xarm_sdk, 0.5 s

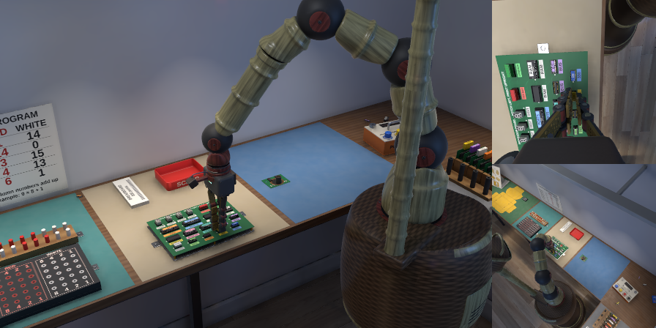R 461 300 42, 0 0 -100, -96 27 0, 7. Base. Camera -521 1213 990, 60 -63 -49, -73 -69 -1
arm.set_servo_cartesian([461.2, 300.1, 41.7, -179.9, 0.3, -105.4])
arm.set_gripper_position(43)
base.move(0.0, 0.0, 0.0)

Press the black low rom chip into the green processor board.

arm.set_servo_cartesian([460.8, 300.1, 41.4, -179.9, 0.1, -105.4])
arm.set_gripper_position(110)
